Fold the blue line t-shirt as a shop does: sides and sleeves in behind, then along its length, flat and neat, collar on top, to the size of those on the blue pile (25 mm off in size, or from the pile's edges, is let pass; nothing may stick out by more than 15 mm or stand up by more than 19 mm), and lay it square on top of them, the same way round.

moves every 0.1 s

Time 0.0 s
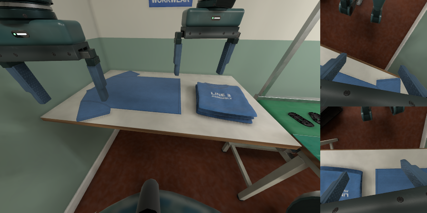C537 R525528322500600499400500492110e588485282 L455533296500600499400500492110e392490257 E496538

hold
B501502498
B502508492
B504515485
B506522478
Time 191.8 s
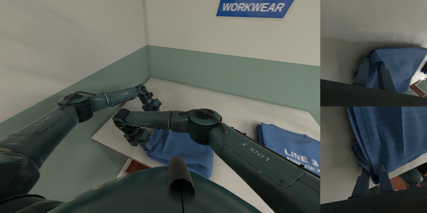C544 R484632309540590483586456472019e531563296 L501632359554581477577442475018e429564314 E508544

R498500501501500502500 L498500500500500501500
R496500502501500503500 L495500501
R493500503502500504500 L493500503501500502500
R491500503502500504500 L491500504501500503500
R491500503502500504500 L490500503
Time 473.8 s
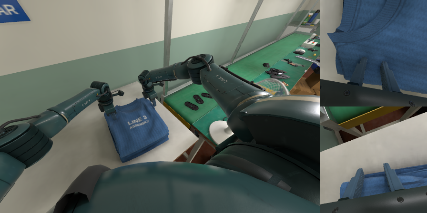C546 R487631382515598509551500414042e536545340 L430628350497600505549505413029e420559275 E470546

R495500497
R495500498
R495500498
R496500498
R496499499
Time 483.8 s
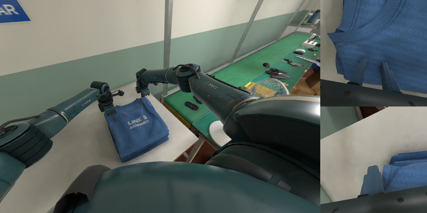C546 R467631398486596524549528417000e526552336 L430628350497600505549505413029e420559275 E470546

R502499497
R502499497
R502500497
R502500498
R501500498
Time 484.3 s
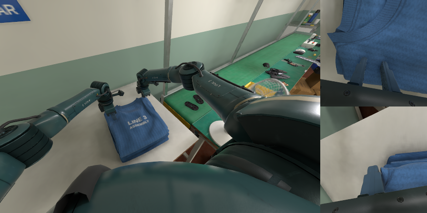C546 R468630397486596524549528417000e529551338 L430628350497600505549505413029e420559275 E470546

R501500497
R501500497
R502499498
hold
R501499499
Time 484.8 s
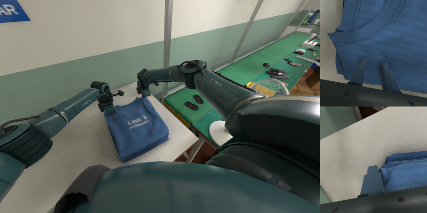C546 R469630395486596524549528417000e531549338 L430628350497600505549506413029e420559275 E470546

R501500498
R501499498
hold
R500500499
hold
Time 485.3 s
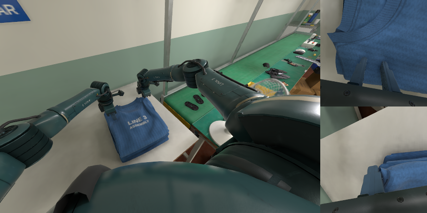C546 R469630394486596524549527417000e532549339 L430628350497600505549505413029e420559275 E470546

hold
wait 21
R499500504
R497500507
R496500507
R496500506
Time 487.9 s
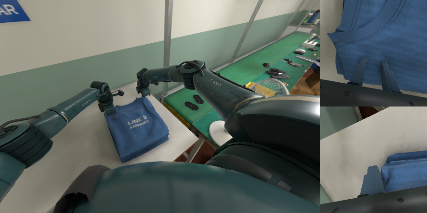C546 R468629396486596524549527417000e529550338 L430628350497600505549506413029e420559275 E470546

R497499506
R497498505500500500510
R497492504500500500508
R497486503500500500511
R497479503
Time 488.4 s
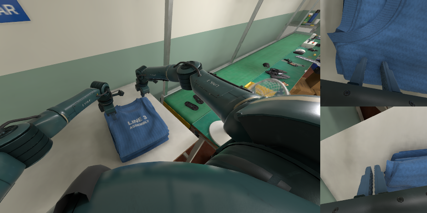C546 R467626399486596524549527417009e527549337 L430628350497600505549505413029e420559275 E470546

R499477502500500500506
R500480498496500499500
R502484495493500497505
R503486492492500496500
R504486489491500497505
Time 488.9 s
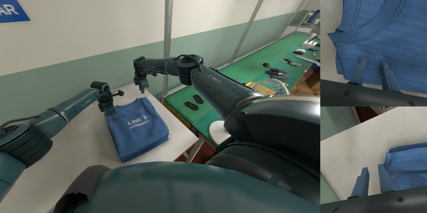C546 R467616397490598516549519415020e526544337 L430628350497600505549505413029e420559275 E470546

R506488485491500497500
R507489483491500496504
R508490481491500496500
R508492480492500496500
R506496487495500498500
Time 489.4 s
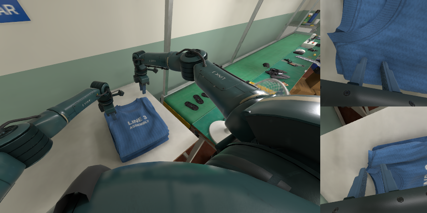C546 R471610388496600500550502413029e528540338 L430628350497600505549505413029e420559275 E470546

hold
hold
hold
hold
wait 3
R507501488e518491504 Le500501500
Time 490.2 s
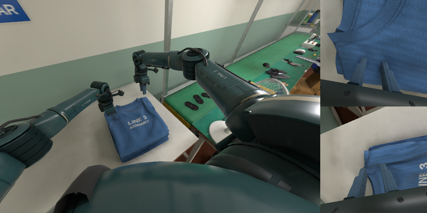C546 R471609387496600498550501413029e529540339 L430628350497600505549506413029e420559275 E470546

R514501474
R518500468
R518500467
R517500468
R516500470
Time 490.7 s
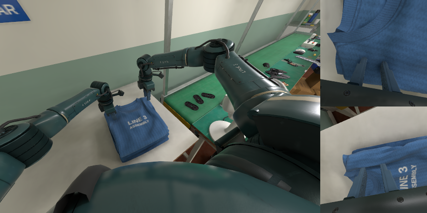C546 R480609371496600499550501413029e548534341 L430628350497600505549505413029e420559275 E470546

R510500481
hold
hold
hold
R502510500
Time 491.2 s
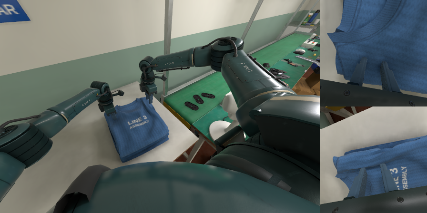C546 R483609366496600498550500413029e552533340 L430628350497600505549505413029e420559275 E470546

R504519501
R504522501
R503520501
R502518500
R502515500
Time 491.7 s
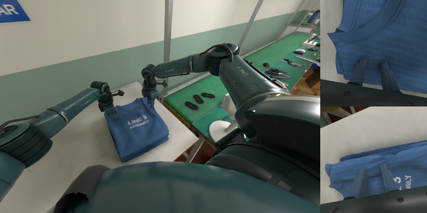C546 R485619366497600498550500413029e552538341 L430628350497600505549506413029e420559275 E470546

R501512500
R500511501
R499510500
R499509500
R499508500
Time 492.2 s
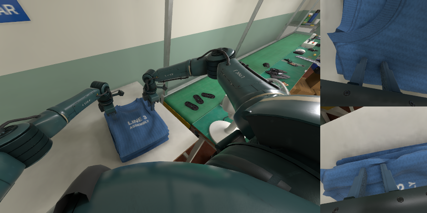C546 R485625366497600498550500413029e551541341 L430628350497600505549506413029e420559275 E470546

R499508500
R499507499
R499506499
R498505498
R497504498
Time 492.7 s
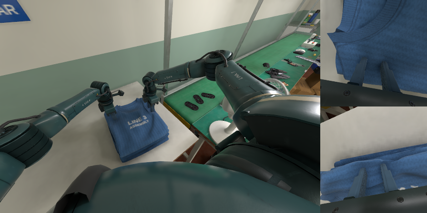C546 R484628366496600498550500413029e550542341 L430628350497600505549506413029e420559275 E470546

R498503498
hold
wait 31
L500502500
L500498500
L500494500
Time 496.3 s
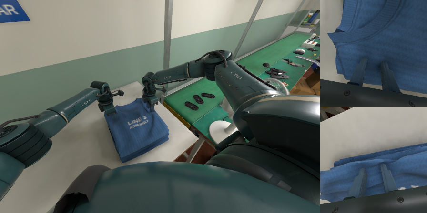C546 R484628365497600498550500413029e549542341 L430628350497600505549506413029e420558275 E470546

L500491500
L499489500
L499489501
L499490500500500500504
L494490498499500501500
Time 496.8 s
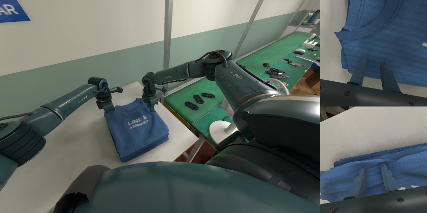C546 R484628365497600498550500413029e550542340 L430622350497600505549506413033e418556275 E470546

L487490495497500504503
L481491493497500505500
L477494492497500505503
L476500491497499505500
L477505491497499505500
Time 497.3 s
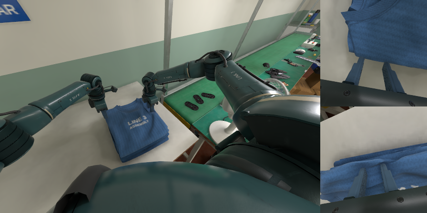C546 R484628365497600498550500413029e550542341 L420618346489599500550505413039e413553273 E470546

L481508492497500505500
L486510494497500505500
L493511497
L498511499499500501503
L499510500
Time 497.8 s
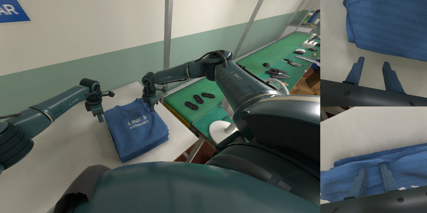C546 R484628365497600498550500413029e550542340 L414623343482598496549505413042e413555273 E470546

L500510501
L500510501
L500511500
L500511500
L500510500
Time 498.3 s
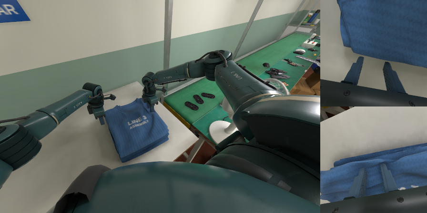C546 R484628365497600498550500413029e550542341 L414629343482598496549505413042e416558273 E470546

L500506500
hold
hold
hold
R499495499
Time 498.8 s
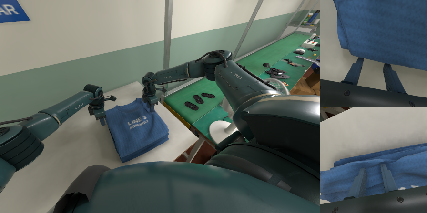C546 R484628365497600498550500413029e550542340 L414630343482598496549505413042e416558273 E470546

R499487499e503491500
R500483499e504487500
R499483503 L500500500
R493485516
R487488531
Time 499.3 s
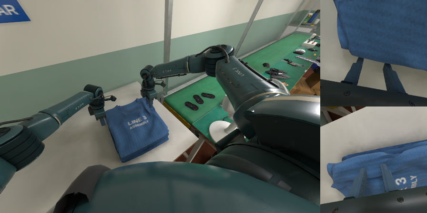C546 R482620370496600498550500413029e549538341 L414631343482598496549505413042e416559273 E470546

R483498537
R483508534
R489512521
R496512508
R499510502
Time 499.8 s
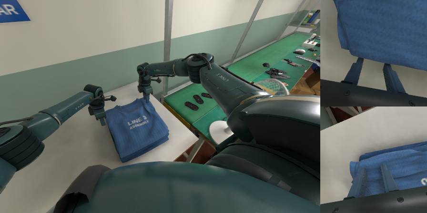C546 R476624381496600498550500413029e535544339 L414631343482598496549505413042e417559273 E470546

R499510500
R499509500
R499508500
R499507500
R499507499
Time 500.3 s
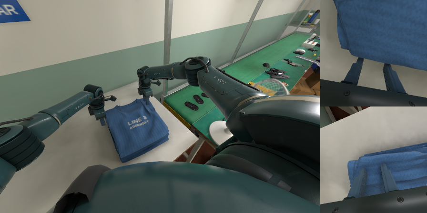C546 R475628381496600498550500413029e533547339 L414631343482598496549505413042e417559273 E470546

R498505498
R497504497
hold
hold
hold
L502500501
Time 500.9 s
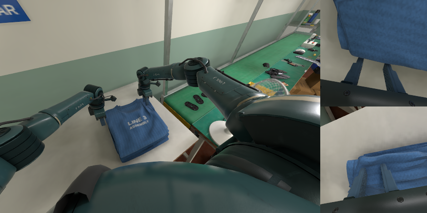C546 R475629381497600499550501413029e533547339 L414631343482598496549505413042e417559273 E470546

L503500503
L504500503
L504500503
L504500502
L504500502500500500497
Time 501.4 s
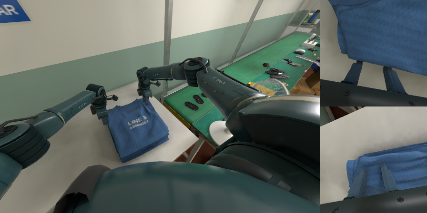C546 R475629381497600499550501413029e533547339 L416631345482598496549505413041e419558275 E470546

L503499502500500500496
L502498502
L502497502500500500503
L503498502
L503499502
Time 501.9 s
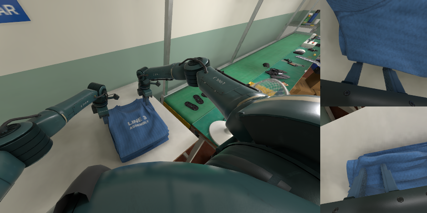C546 R475629381497600499550501413029e533547339 L418629346482598496549505413041e421558275 E470546

L503499502
L503500502
L503500502
L502500502
L502500502
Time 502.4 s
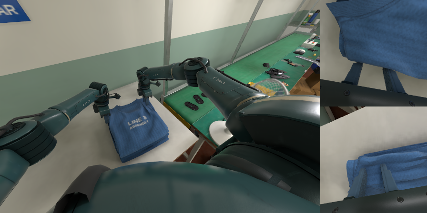C546 R475629381497600499550501413029e533547339 L419629347482598496549505413041e423558276 E470546

L503501501
L503501501
hold
hold
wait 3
L499501501
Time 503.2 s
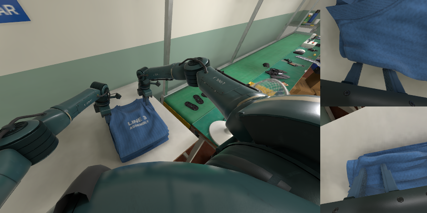C546 R475629381497600499550501413029e533547339 L420629347482598496549505413041e424558277 E470546

hold
hold
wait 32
L498501500
R499501499 L496500499
R499499499 L495500498
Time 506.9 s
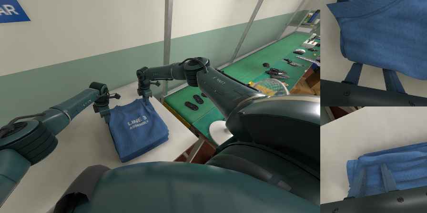C546 R475628381497600499550500413029e533547339 L418629347482598496549505413041e424558276 E470546

R499498499 L495500498
R500496499 L496499498
R500494499 L496499498
R500493500 L496499497
R500492500 L497497497500500500497
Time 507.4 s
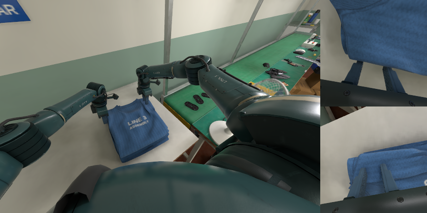C546 R475626380497600498550500414029e534546339 L417629345482598496549505413041e420558275 E470546

R500488500 L498491497501500498500
R501485499 L498486496502500497497
R501483498 L499480495503500496500
R501482497 L501477496502500496500
R501483498 L503478498502500496500
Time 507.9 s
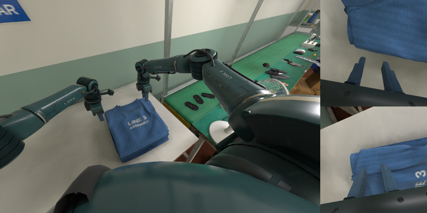C546 R475617379496600499550501413029e537541340 L416619343488599500550506413035e410554271 E470546

R502486497 L507481500502500496500
R502487497 L510483502501500497500
R502487497 L513484503501500497496e501499501
R502488497 L518484505502500497500e502498501
R502489497 L520485505502500497500
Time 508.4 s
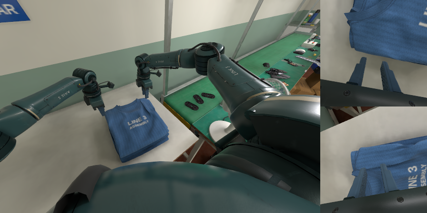C546 R476610378496600498550500413029e540537340 L423610345494600503550506414031e408551270 E470546

R502490496 L523485508502501497500
R502491496 L523487508501501497500
L516492506
hold
hold
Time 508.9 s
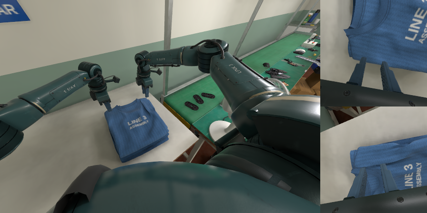C546 R477607377496600498550500413029e542535340 L431605348497600504549505413031e412549273 E470546

hold
R500500500
hold
R500499500
hold
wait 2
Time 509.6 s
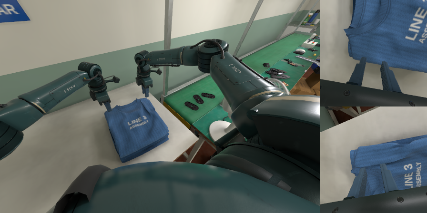C546 R477607377496600498550500413029e542535340 L431606348497600504549505413031e412549273 E470546

R507500489 L506500489
R513500478 L512500478
R515499473 L515500473
R515499473e524490498 L515499474
R515501474 L515500475
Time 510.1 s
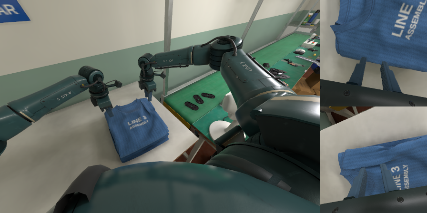C546 R483607366496600499550501413029e552531340 L437606337497600505549505413031e404551268 E470546

R515500474 L515500474500499500500
R515500474 L515500474
R514500476500499500500 L514500476
R508500485 L508500485
R503500495
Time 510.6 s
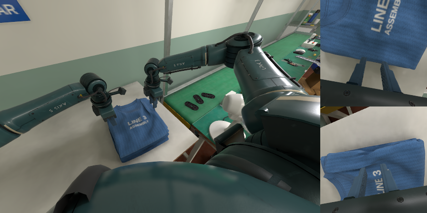C546 R490607354496600499551501414029e562530339 L444606325497600505550506414031e399552264 E470546

L500500500
hold
hold
L500500500
R496506503
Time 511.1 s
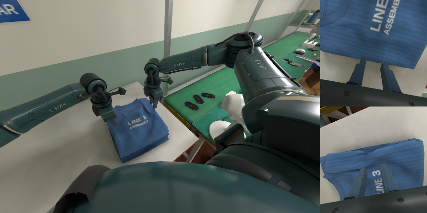C546 R490607354496600498551500414029e562530339 L444606325497600504550505414031e399552264 E470546

R489516509
R484522513
R484523514
R487520512
R490517508
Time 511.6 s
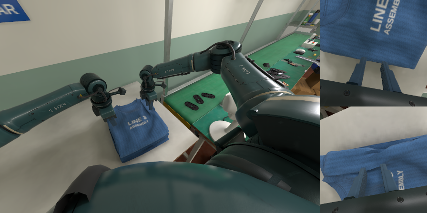C546 R483618360497600498551500414029e553535340 L444606325497600504550505414031e399552264 E470546

R494514505
R497513503
R498511502
R498511500
R499510500
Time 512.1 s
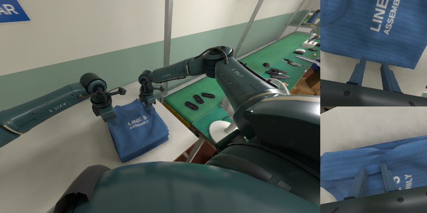C546 R481624361497600498551500414029e549539341 L444606325497600504550505414031e399552264 E470546

R499509500
R499508500
R499507500
R499505500
R499504500
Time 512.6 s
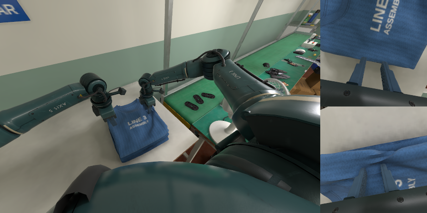C546 R480628361496600499551501414029e548541341 L444606325497600504550505414031e399552264 E470546

hold
hold
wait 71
R500495500
R500488499
R500484500
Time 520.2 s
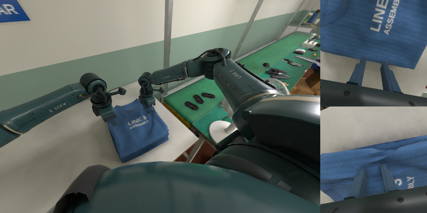C546 R480625361496600498551500414029e548540340 L444606325497600504550505414031e399552264 E470546

R502483498
R513484488
R525487477e530484497
R531496472e532490496
R529505473e528496495
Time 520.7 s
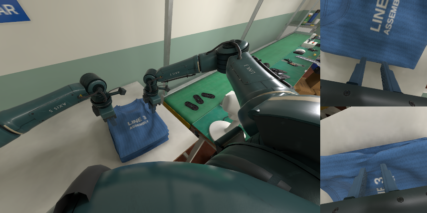C546 R487619355496600499551501414029e559535340 L444606325497600504550505414031e399552264 E470546

R518510483e516503497
R506510494
R500509499
R500511500
R500510501
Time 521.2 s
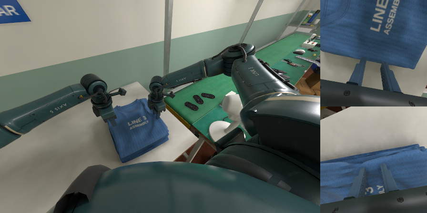C546 R494625349496600498551500414029e563537339 L444606325497600504550505414031e399552264 E470546

R500510501
R500510500
R500510499
R500506500
hold
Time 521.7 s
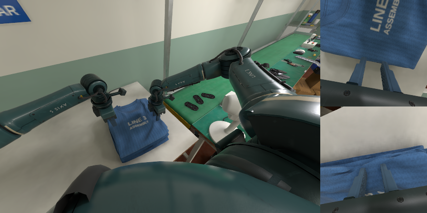C546 R494629349496600499551501414029e562539339 L444606325497600504550505414031e399552264 E470546

hold
hold
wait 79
R501495499
R501487499
R500483499
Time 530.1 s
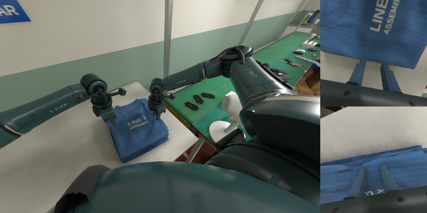C546 R494626349496600498551501414029e563538339 L444606325497600504550505414031e399552264 E470546

R500484498
R501487492
R503490483
R505493474e506493498
R506495469
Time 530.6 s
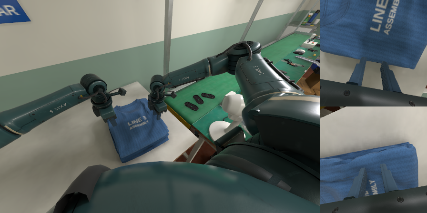C546 R495620343497600498551500414029e566535338 L444606325497600504550505414031e399552264 E470546

R507499466
R507502466
R505505471
R504506478
R502507488
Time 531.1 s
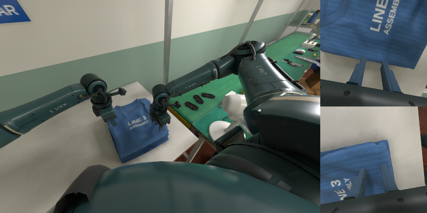C546 R498620326497600499551500414029e568535337 L444606325497600504550505414031e399552264 E470546

R501507496
R500508500
R500509500
R500510500e497502501
R500510500e495503501
